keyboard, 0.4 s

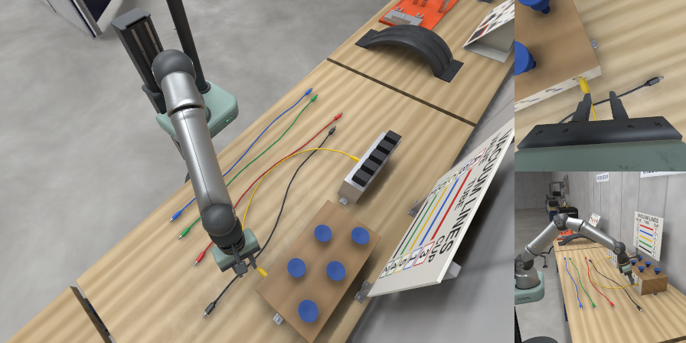R -71 723 115, 19 93 -32, -87 0 -50, 34. Base. Camera 822, -5 86 51, 100 6 0

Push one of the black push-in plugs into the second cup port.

> a27 f1 s22 e17
